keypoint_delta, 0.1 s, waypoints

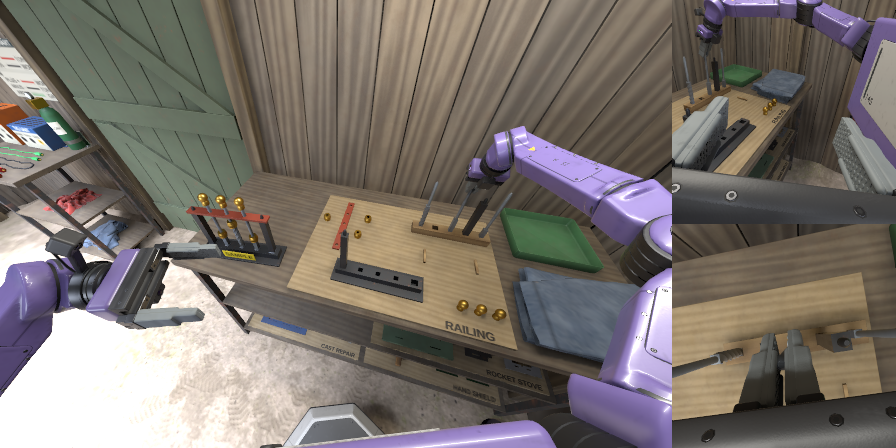R 439 440 587, 13 89 44, 96 0 -28, 10. L -206 308 178, 99 7 10, 9 8 -99, 94. Base. Head -5 46. Camera 683, 0 72 69, 100 0 0

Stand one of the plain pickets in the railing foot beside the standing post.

R434472461509499498490500504 L500499499499500501499501501 B500500500 E496500
